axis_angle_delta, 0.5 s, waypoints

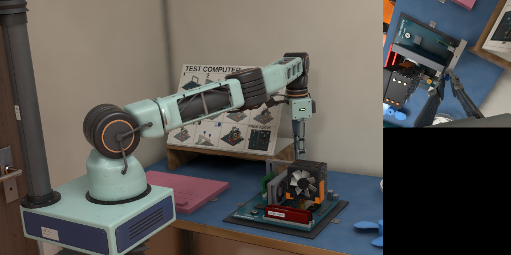R 699 -140 122, 0 0 -100, 76 65 0, 15. Base. Camera -940 -894 726, 79 55 -27, 55 -83 -8

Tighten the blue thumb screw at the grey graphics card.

position: 0.0 0.0 0.0; rotation: 0.00 -0.01 -1.00 55.2; gripper: 0.9
base: 0.0 0.0 0.0
